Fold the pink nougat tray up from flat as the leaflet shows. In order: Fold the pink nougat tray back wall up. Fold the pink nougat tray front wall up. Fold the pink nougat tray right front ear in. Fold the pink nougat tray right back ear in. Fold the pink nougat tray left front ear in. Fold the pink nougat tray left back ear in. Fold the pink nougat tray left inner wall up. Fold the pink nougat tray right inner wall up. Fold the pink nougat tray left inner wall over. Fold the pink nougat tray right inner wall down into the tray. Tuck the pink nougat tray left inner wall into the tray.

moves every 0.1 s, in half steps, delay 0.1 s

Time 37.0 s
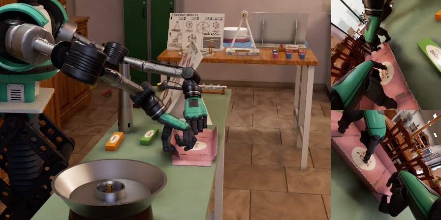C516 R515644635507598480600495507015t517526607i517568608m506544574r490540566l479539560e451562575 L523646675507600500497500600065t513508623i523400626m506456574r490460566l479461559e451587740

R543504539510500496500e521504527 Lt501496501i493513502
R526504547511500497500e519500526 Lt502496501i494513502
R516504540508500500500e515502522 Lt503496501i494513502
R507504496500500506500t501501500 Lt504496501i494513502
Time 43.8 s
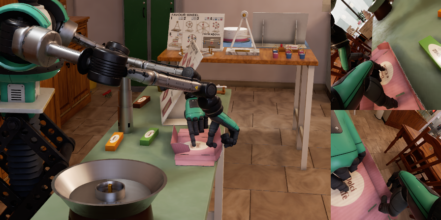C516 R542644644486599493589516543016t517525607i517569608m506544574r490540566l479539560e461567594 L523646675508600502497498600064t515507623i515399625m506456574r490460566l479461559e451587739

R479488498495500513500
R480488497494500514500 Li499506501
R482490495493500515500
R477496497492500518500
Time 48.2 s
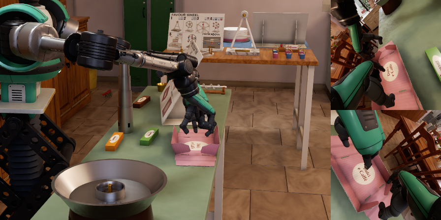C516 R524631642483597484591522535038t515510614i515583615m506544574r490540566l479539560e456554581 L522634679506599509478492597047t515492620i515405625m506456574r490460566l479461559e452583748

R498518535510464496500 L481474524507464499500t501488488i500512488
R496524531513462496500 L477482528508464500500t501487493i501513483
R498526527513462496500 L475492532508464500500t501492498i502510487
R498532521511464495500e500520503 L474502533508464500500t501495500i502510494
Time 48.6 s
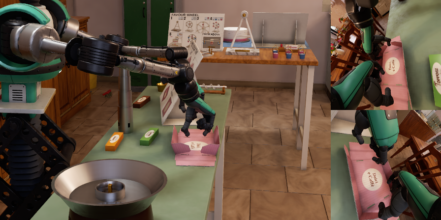C516 R524635650491599489577515563038t515510614i515583615m506544574r490540566l479539560e456559581 L518629685503599517451487586022t516477606i516423609m506456574r490460566l479461559e449581760

R498534518511464495500e500522506 L475510532506464500500t500501500i500499500
R498536513511464495500 L477516531506464500500t500496498i500501499m500500499r500499499l500500499
R497536508511462495500 L478522526508464500500t500503500i500503500m500500501r500499500l500500501
R496536504511462495500 L480530525508464500500t501499500m500500501r500500501l500500501
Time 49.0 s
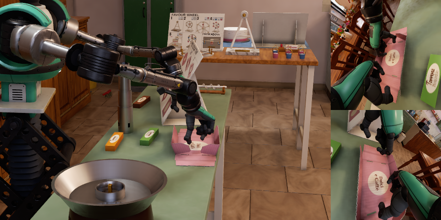C516 R524643654497600494557507582038t515510614i515583615m506544574r490540566l479539560e455565582 L513632692499598522430484569018t517475605i516426607m506456574r490460565l478461559e445582765

R499526501511462495500 L484534521507464499500t500500501i500505500r500500501
R499522499509472497500 L488538517507464499500t500496499i501504498m500500499r500500499l501500499
R499522499 L490540512508464500500t501490497i502510496m500500497r500500497l501500497
R500524500 L491540508508464500500t500501500i500501500m500500499r500500501l501500500
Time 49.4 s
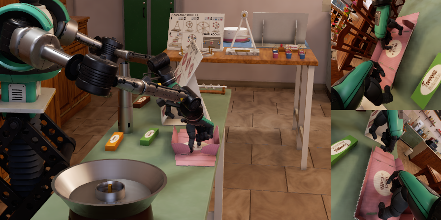C516 R524647654499600500541500591038t515510614i515583615m506544574r490540566l479539560e454571583 L510638696494597525416482551014t517473606i517432607m506456574r490460565l479461559e443585766

R499532499 L497540506507464499500t500498500i500504500m500500499r500500499l500500499
R497536497 L500536503507464499500t500505502i499495502m500500502r500500502l500500502
R497536497t500501501 L504528502508464500500t500503501r500500501e511510473
R497536497499498501500i499501501 L507518499506474500500
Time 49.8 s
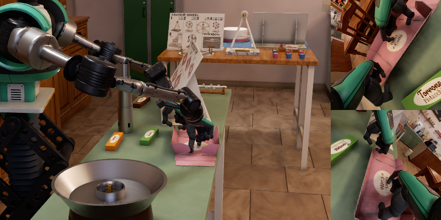C516 R524647654500600500541500591039t515509613i515583614m506544574r490540566l479539560e454572584 L508646697487595527405481522014t517473606i517432607m506457574r490460566l479461559e444589760

L507510499503488500500
Rt500502502i499501502 L506504500
hold
hold
Ri499502502
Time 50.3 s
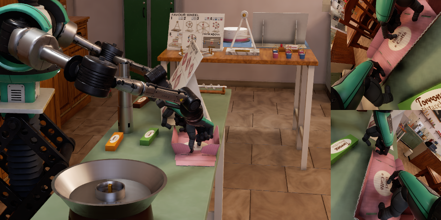C516 R524647654501600500541500591039t515509613i515582614m506544574r490540566l479539560e454572584 L508647697486595528403481517016t517475606i517431607m506456574r490460566l479461560e444590758

Rt500503502
L510504499
Ri499503502 L511506500
Rt500504502
hold
Ri499504503
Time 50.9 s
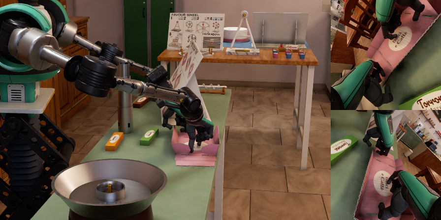C516 R524647654501600500541500591039t515509614i515582615m506544574r490540566l479539560e454572584 L509647697486595528403481517016t517475606i517431607m506456574r490460566l479461560e444590758

Rt500505502
L523504498499502499500
L555504494495502491500
Rt500506502i500505502 L575504486490502490500
L574506476487502493500
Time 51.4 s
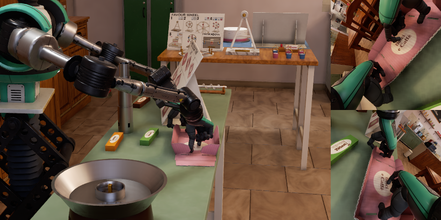C516 R524647654501600501541499591039t515509614i515582615m506544574r490540566l479539560e454572584 L515647696490596526403485519016t517475606i517431607m506456574r490460566l479461560e445590756

Ri500506502 L560504465486502497500
Rt500507501 L543504459487502498500
L527502453487500498500
Ri499506501 L513502449489500500500
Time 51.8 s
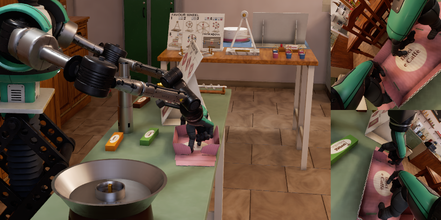C516 R524647654501600501541499591038t515510614i515583615m506544574r490540566l479539560e454572584 L526647688492598517403489521016t517475607i517431607m506456574r490460566l479461560e448589748

L505504473494500503500
L505504526506500506500e504488510
L514494556513498505500
L530478546510498499500
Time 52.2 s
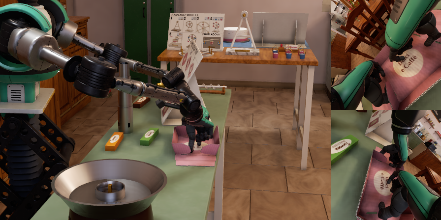C516 R524647654501600500541499591038t515510613i515584615m506544574r490540566l479539560e454572584 L527646689491598518403487520016t517475606i517431607m506456574r490460566l479461560e450587747

Rt499507501 L539468524506500492500
L545460512505500487500
Ri498505502 L551468510506498494500
L566484511508498506500
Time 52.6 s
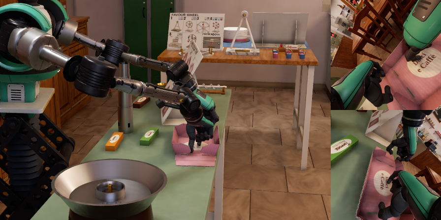C516 R524647654501600500541499591038t515510613i515584615m506544574r490540566l479539560e454572584 L535638693496597522402492519016t517475606i517431607m506456574r490460566l479461560e452584746

L576502510510498513500
L561524506507498513500
L532544502505498511500
Rt500508501 L490538504503496511500e503494489
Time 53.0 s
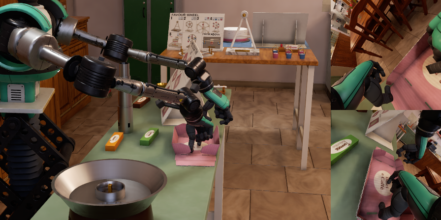C516 R524647654501600501541499591038t515510613i515584615m506544574r490540566l479539560e454572584 L545640695488596527403483517016t517475606i517431607m506456574r490460566l479461560e456578732

L456516503498496513500
Ri499505503 L441502499494498514500
L444500485490498512500
Ri500505503 L457502475490498510500i500501500
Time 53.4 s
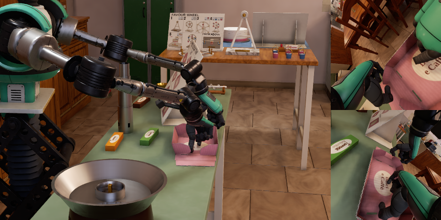C516 R524647654501600501540499591037t514511613i515583615m506544574r490540566l479539560e454572583 L533642693479595523404475516016t517475606i517431607m506456574r490460566l479461560e455580738

L472502468490500507500
Rt501507501 L484504468491500505500
Ri499506502 L492504472490500504500
Ri499507502 L500504494499502501500
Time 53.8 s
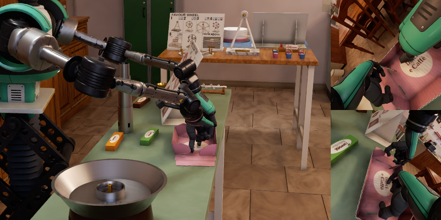C516 R524647654502600501541498591036t515512613i515582615m506544574r490540566l479539560e454572583 L528642688476596518405473516016t517475606i517431607m506456574r490460566l479461560e454582740

Rt501505501 L508500528508500500500
L502502554514490498500
L491504563514478495500
Rt501503501 L483516569513472493500
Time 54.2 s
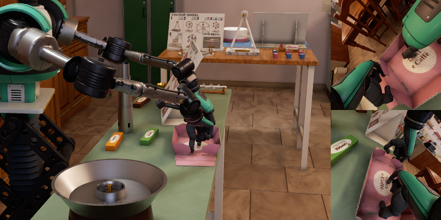C516 R524647654502600501540498591035t515513613i515583615m506544574r490540566l479539560e454572583 L527642696477595522403475508016t517475606i517431607m506456574r490460566l479461560e453582745

L481528570513472493500
Rt501502501i499507502 L484536562514472492500
L489540549514472492500
Rt501502501i498508502 L495536527514472492500
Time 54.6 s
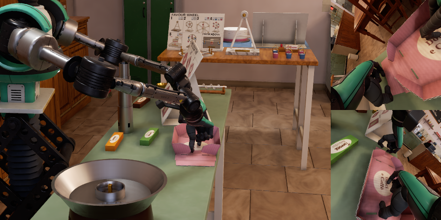C516 R524647654502600502540498591035t515513613i515583615m506544574r490540566l479539560e454572583 L523646708479594526402481489016t517475606i517431607m506456574r490460566l479461560e450585752

L500528511513472493500
Rt501501501 L503518497510482496500
L502516490
L500514486i500499502
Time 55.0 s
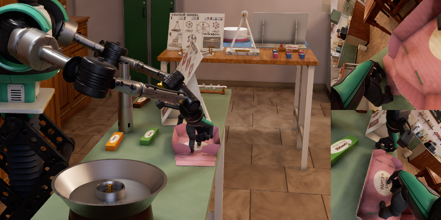C516 R524647654502600502540498592035t514513613i515583615m506544574r490540566l479539560e454572583 L522649710480593530405489471015t517475606i517432606m506456574r490460566l479461560e449587748

Rt502500501 L500514483498500504500
L502514487i500499503
Ri499509502
Li500499503
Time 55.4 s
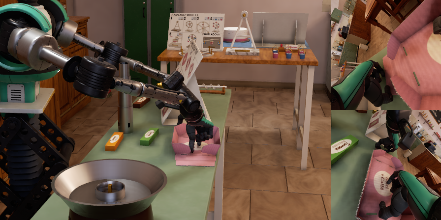C516 R524647654502600502540498592036t514512613i515582615m506544574r490540566l479539560e454572584 L522649708480593529405489470016t517475606i517431607m506456574r490460566l479461560e450587747

hold
Rt503500501i499510503
hold
Li500499502
Rt503499501 L503504489
Ri499511503 L505490485
Ri499511502 L505480482498500504500
L505474479500496503500
